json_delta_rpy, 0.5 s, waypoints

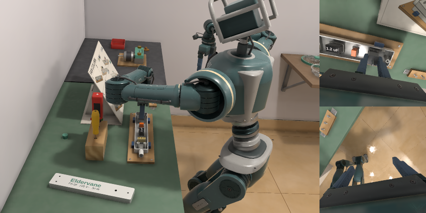R 321 -368 205, 1 0 -100, 0 -100 0, 110. L 420 51 62, 0 0 -100, 57 -82 0, 27. Base. Camera -324 1182 862, 44 -76 -49, -84 -53 8

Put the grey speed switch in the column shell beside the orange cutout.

{"right": {"position": {"x": -0.2, "y": 0.1, "z": 0.2}}, "left": {"position": {"x": 0.2, "y": 0.1, "z": -6.4}, "rotation": {"roll": 0.0, "pitch": 0.0, "yaw": 0.5}, "grip": 0.16}, "base": {"forward": -0.1, "left": 0.0, "turn_left": 0.0}}
